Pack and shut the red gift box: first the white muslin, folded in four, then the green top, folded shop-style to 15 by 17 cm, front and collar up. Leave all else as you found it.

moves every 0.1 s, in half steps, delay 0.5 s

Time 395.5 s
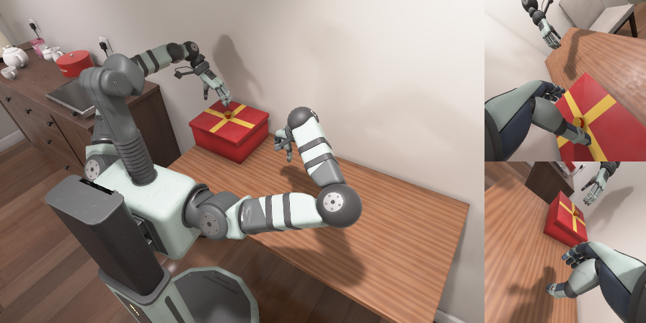C543 R516671436499600500461500592052t513507604i518572605m503572605r489572602e536634349 L456661508499600500417499555081t512510603i518411604m503411605r489410602e381611477

L439498463500494500500
L445498467500496500500
L450498470500496502500
L457498475500496502500e460516487
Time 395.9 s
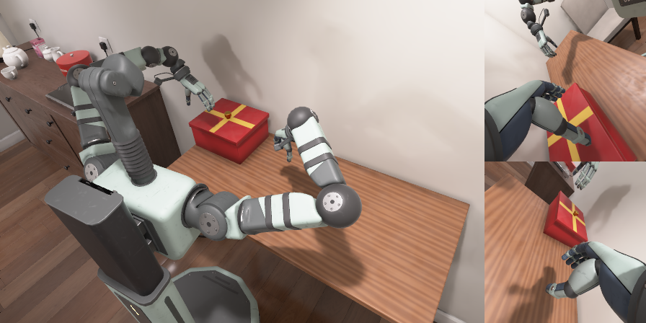C543 R516671436499600500461500592052t513507604i518572605m503572605r489572602e536634349 L443659498501600501414500551081t512510603i518411604m503411605r489410602e361608472

L465500480e465522496
L480500488498498500500e482514500
hold
L498498498500500500500
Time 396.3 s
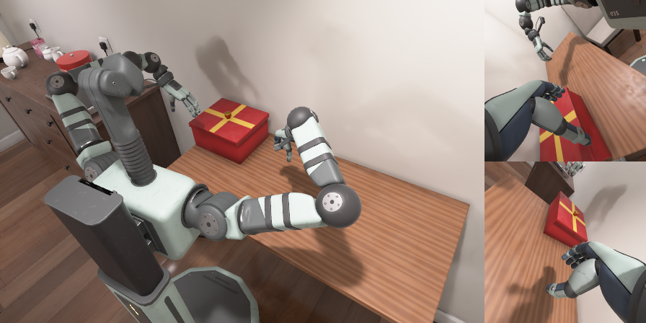C543 R516671436499600500461500592052t513507604i518572605m503572605r489572602e536634350 L429658489501600500412501547081t512510603i518411604m503411605r489410602e346610467

hold
hold
hold
hold
